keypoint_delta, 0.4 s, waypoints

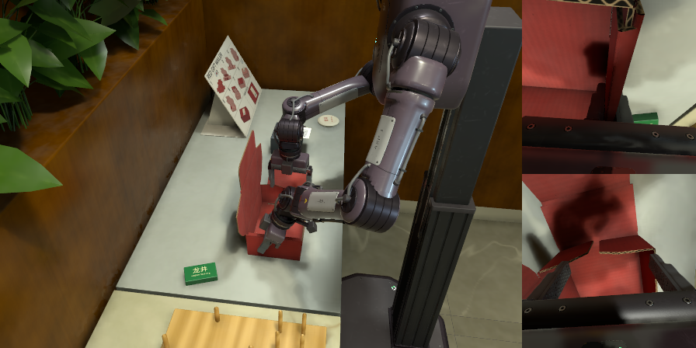R 79 935 1174, 2 100 0, 95 -2 -30, 107. L -11 990 959, -42 90 7, -17 0 -98, 9. Base. Camera 1027, -1 60 80, 100 2 0

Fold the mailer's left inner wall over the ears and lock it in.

R498501500501500500501499500 L500525500502500504501500495 B500500500
